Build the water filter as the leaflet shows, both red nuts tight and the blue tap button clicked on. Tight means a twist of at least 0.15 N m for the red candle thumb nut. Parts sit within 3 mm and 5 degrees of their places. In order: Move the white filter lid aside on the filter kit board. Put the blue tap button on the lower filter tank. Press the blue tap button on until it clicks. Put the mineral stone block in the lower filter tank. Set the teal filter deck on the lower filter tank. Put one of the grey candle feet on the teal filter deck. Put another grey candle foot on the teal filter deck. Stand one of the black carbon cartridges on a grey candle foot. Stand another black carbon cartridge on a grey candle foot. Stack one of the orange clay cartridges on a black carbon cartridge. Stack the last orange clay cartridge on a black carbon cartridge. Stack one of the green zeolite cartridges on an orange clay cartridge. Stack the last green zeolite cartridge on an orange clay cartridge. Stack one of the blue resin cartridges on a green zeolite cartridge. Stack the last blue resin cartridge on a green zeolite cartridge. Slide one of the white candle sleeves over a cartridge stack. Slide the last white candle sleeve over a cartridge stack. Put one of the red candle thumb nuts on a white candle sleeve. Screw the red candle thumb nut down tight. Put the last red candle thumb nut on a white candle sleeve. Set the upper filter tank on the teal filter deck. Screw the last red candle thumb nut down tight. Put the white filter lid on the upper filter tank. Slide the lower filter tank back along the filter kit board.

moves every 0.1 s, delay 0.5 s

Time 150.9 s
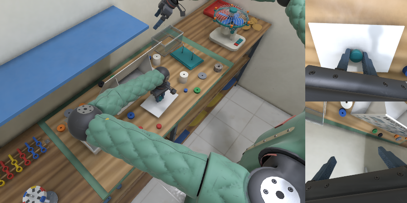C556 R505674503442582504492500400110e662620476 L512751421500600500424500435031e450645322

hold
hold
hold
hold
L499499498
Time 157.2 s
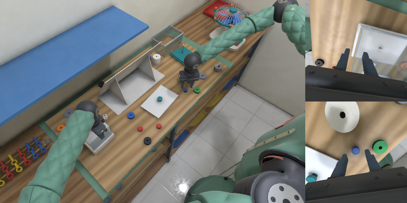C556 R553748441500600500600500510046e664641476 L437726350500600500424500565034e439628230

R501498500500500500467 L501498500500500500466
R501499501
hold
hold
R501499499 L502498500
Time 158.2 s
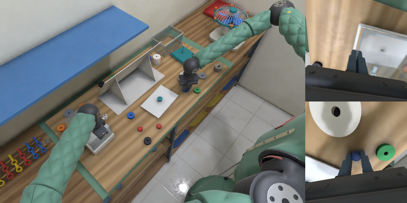C556 R553755441500600500600500510023e662645476 L437730350500600500424500565003e438629231

L506498496
L511498492
L515498488
L518498485
L520498484
L520498484
L519498485
L519498485e501500495
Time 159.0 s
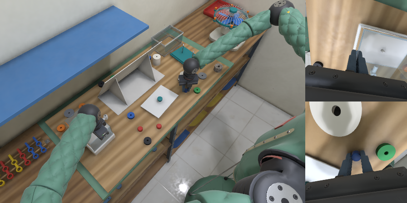C556 R553755441500600500600500510022e662645476 L439730349500600500424500565003e439629230

L519498485e502498495
L519497485
L517497487
L514497490500501500529
L508497495
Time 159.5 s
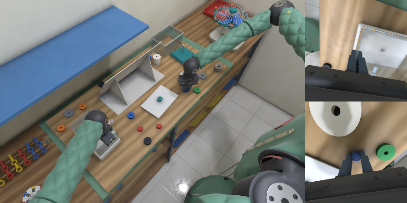C556 R553755441500600500600500510022e662645476 L447730342500600500424500565003e441631223

L505497497
hold
L501499500
hold
hold
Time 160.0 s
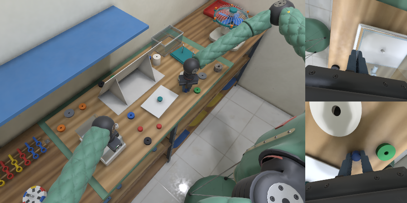C556 R553755441500600500600500510022e662644476 L454730335500600500424500565003e442631217

hold
R501493500 L502492500
R500485499 L501484500
R493474493 L500472499
R484467486 L497463497
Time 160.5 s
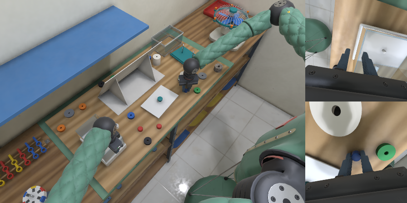C556 R553755441500600500600500510022e662645476 L455730335500600500424500565032e443631216

R474468477500502500500 L485462491
R466473471500503500500 L472467486
R460477468500504500500e450497496 L461474481
R458481467500505500500e447497494 L455479479e507497486
R458483466499505500500e447498492 L452484479e505498490
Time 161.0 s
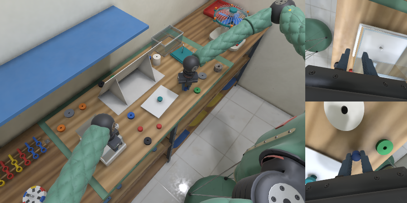C556 R551748439500600500600500510022e662642476 L455722334500600500424500565032e443630214

R459484467499505501500e447500489 L451485481500500501500e504497492
R458484467500505501500 L451486482
R459483468500505501500 L452485483
R458483469500506500500 L454484484
R457484470500506500500 L459485487
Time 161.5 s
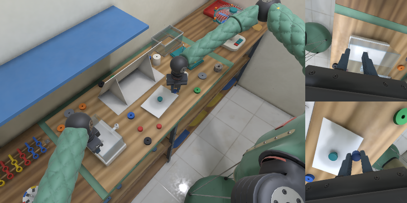C556 R531736423500600500600500503022e642638475 L437708326501600500424500566032e448628203

R455487470500506501500e447499478 L471487490
R455489470500506501500e448501476 L483490494e496497507
R455492470500505501500 L493494497e496495508
R456494470500505501500
R456496470500505501500
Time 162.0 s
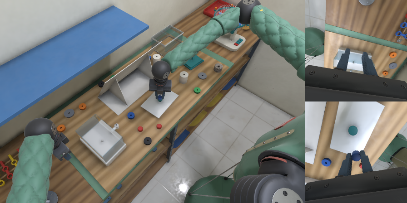C556 R508728407501600500600499493022e616637469 L411701317501600500424500565032e451628197

R454496468500505500500
R454498468500504500500
R454500468500504501500
R457502470500503501500
R463504474501502501500
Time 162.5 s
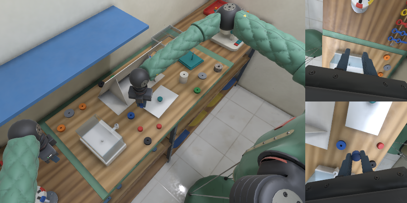C556 R484724391500600500599500483022e592637457 L403699314500600500424500565032e451627197

R474506482
R486507489
R496504496
hold
hold
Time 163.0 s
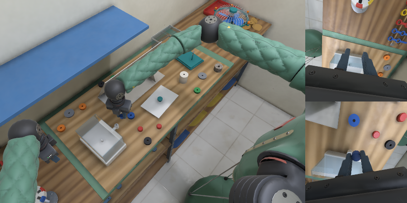C556 R460725375501600499597499476022e569641439 L403699314500600500424500565032e451627197

R501499500
hold
hold
R501502502
R500506504
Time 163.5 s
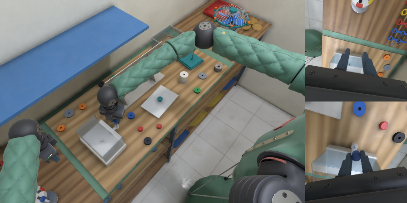C556 R454727371500600500597500476022e562643432 L403699315500600500424500565032e451627197

R500512504
R500515502
R501515500
R501511499500501500500
R502506499500507500500
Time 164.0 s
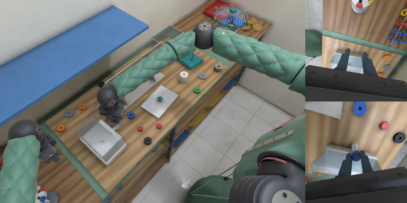C556 R453728371500600500597500476022e562643432 L403699314500600500424500565032e451627197

R502503500500511500500
R502501500500503500500
R501501500500492500500
R501500500500491500500
hold
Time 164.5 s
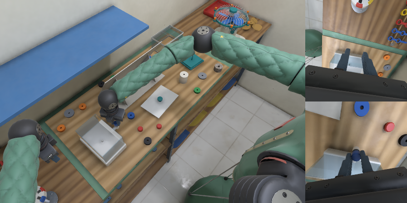C556 R453736372500600500597500474022e562648431 L403699315500600500424500565032e451627197

hold
hold
hold
R502500500
R502502500500500500512
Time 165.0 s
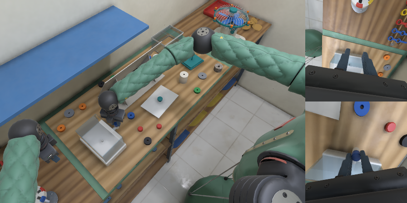C556 R453737372500600500597500476022e561649430 L403699315500600500424500565032e451627197

hold
R502500500
hold
R502498499
R502493499
R501489499
R501487500
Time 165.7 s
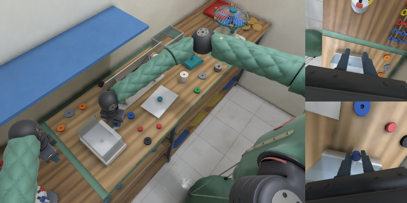C556 R453738372500600500597500476034e561649430 L403699314500600500424500565032e451627197

R501489499
R501492500
hold
hold
R502499500500500500466
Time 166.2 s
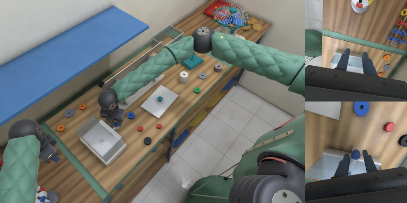C556 R453736372500600500597500476034e561648430 L403699315500600500424500565032e451627197

hold
hold
hold
hold
R501501499
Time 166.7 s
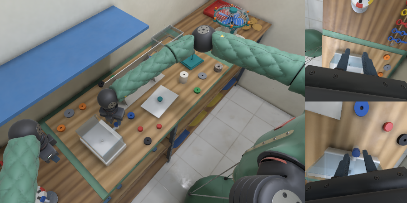C556 R453734372500600500597500476034e561647431 L403699315500600500424500565032e451627197

R501504499
R501507499
R501507499
R500509498
R500512498
R500512498
